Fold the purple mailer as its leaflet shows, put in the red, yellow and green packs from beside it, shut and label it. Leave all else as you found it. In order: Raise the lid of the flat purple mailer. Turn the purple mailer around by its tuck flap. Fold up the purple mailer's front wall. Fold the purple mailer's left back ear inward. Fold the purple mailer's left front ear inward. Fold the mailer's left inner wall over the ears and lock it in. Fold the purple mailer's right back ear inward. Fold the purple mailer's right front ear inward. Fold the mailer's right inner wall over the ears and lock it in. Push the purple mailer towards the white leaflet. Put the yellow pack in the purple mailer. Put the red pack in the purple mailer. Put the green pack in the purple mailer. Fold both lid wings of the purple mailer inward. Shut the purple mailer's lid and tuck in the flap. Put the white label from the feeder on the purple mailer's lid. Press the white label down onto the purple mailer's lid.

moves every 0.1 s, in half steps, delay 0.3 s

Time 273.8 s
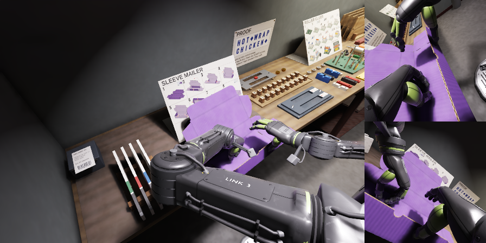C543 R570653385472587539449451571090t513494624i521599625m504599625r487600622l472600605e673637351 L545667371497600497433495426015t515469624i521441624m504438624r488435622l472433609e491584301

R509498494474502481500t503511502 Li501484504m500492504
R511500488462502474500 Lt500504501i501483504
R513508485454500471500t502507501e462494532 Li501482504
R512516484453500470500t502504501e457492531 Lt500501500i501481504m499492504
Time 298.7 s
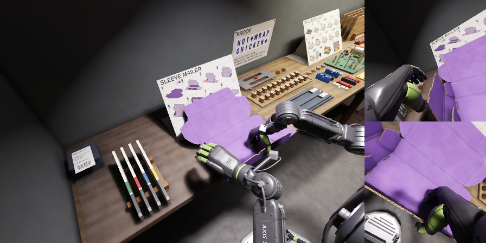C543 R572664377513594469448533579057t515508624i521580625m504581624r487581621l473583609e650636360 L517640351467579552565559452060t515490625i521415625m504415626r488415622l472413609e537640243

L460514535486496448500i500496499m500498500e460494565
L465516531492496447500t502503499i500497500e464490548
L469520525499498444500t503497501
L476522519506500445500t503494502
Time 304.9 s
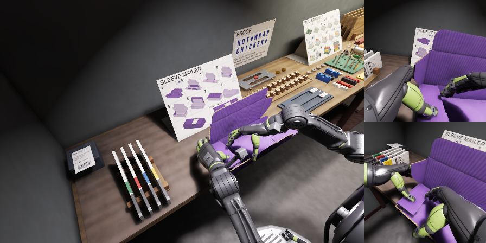C543 R546650364471591470428500569092t515493624i521601625m504600625r487601622l472600604e648639353 L525648368539562568574523436093t516506624i522398625m504397625r487396621l472399604e550644251

Lt502504500
Rm500500501
hold
L500496500500500497500t500492501i500502501m500506500r500507500l500505503
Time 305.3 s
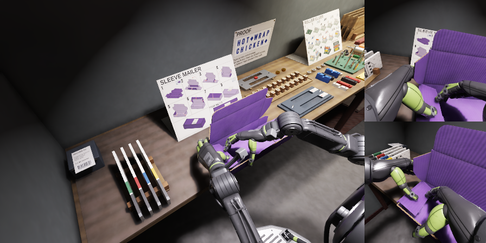C543 R546655363469590468428500569093t515493624i521601625m504601625r487601622l472601604e650640352 L525648368539563568574523436095t514507624i521397625m504397625r487396621l472399604e550644250

L486490502491508486500t500485501m500512500r500513500l500510505
L466484500485516474500t500486500i500501500m500512500r500513500l500511504
L438486479490514483500t500488500i501499500m500512500r500513500l500511502
L424494459498506499500t500487500i501497499m500512500r500513500l500510501
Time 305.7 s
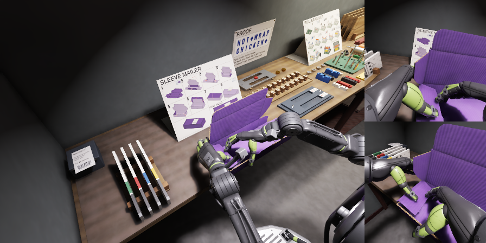C543 R546655363469590469428499569093t515493624i521601625m504601626r487601622l472601604e650640352 L525648368541562567574520436091t515505624i521398625m504400625r488401621l473402606e546644252

Rm499500500 L443500453501500518500t500492500m500512500r500511500
L474504458500494534500t500494500i500497499m500505500r500505500l500505500
L502506467497492545500t500502500r500498501l500502500
L519508477496492549500t500494500i500502501m500501500r500492500l500493500
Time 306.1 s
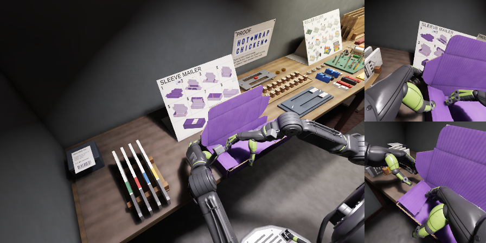C543 R546655364469590468428500569092t515493624i521601625m504600626r487601622l472601604e650640351 L512647362551562559570511429064t515487624i521399626m504417625r488418621l473417609e531639246

R502500501 L528508489498500553500t500498500i500501500m500503500r500502500l500498500
L530506500499510552500i500509500l500504500
L530504510499518549500t500501500i500510499r500505500l500504500
L530506517498524546500i500509499r500502500l500503500
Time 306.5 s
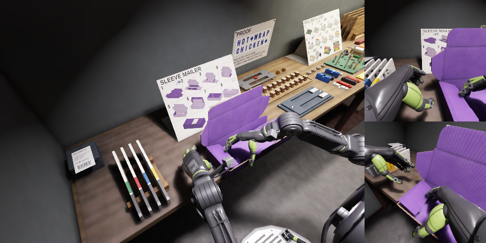C543 R546655363469590469428500569093t515493624i521601625m504601625r487601622l472601604e650640352 L512649356524576560566532432058t515483624i521400626m504421625r488416622l473415609e540640240

L532506521500530544500i500510499l500501500
L533508519500530540500i500512500
L533508519503530537500t500495499i500503500m500502499
L533508517503528530500t501483497i500505500m500505499
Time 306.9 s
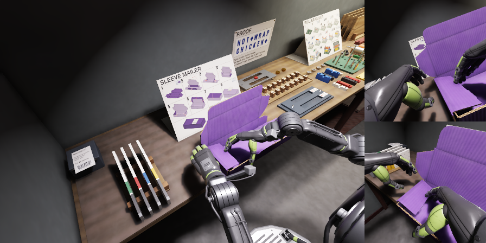C543 R546655363469590469428500569092t515493624i521601625m504601626r487601622l472601604e650640352 L517651358503582557539552424051t515483624i521411625m504423625r488422622l473420609e537639239

L520506510503516517500t500499500i500502500m500501500
Lt500506501i500505500m500498501
Lt501510501
Lt502508501
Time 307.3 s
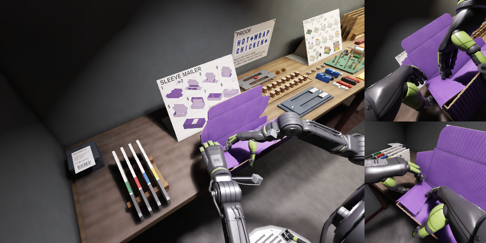C543 R546655364469590469428500569092t515493624i521601625m503601626r487601622l472601604e650640352 L523653362495581558508558419037t514475623i521420625m504426624r488422622l473420609e529636239

Ri500500501m501500500
L503498500500500500500
L504498498
L504496498t501500500
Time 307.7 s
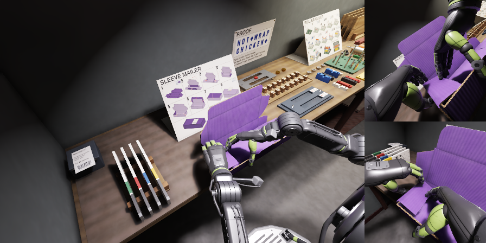C543 R546655363469590469428500569093t515493624i521601625m503601626r487601622l472601604e650640352 L523653363495581559507559420047t515485625i521423625m504424625r488422622l473420609e529636240

Lt501499500
Lt501498500
Lt502497500
L503498500
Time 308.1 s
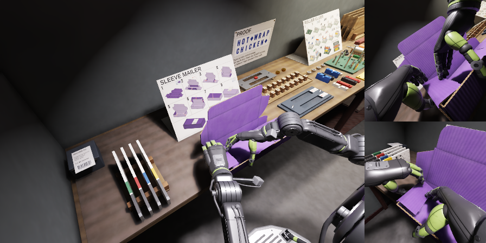C543 R546655364469590469428500569092t515493624i521601626m504601626r487601622l472601604e650640352 L524653362494581559507559420048t515487625i521423625m504424625r488422622l473420609e529636239

R502508491501500498500i500501499m500500499 Lt502497499
R501522478504500495500 L504498501t501496499
R497532468507500490500e494506488 L506498502
R490534466511500488500i500497500e484500501 Lt502496500
R484530468511498488500e476498505 L506498502
